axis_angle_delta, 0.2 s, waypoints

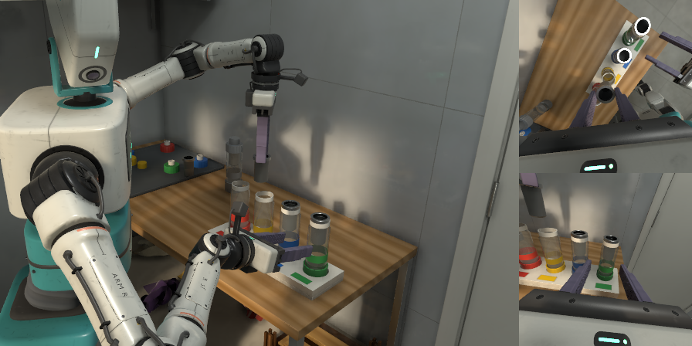R 488 -65 979, 79 53 -31, 56 -83 0, 68. L 458 142 1119, -1 0 -100, -31 -95 0, 44. Camera 187 -981 1547, 21 90 -38, 98 -22 4

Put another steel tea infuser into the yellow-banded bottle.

right position: 0.0 0.0 0.0
left position: 0.6 -1.3 -1.4; rotation: -0.63 -0.77 -0.07 0.6; gripper: 3.2
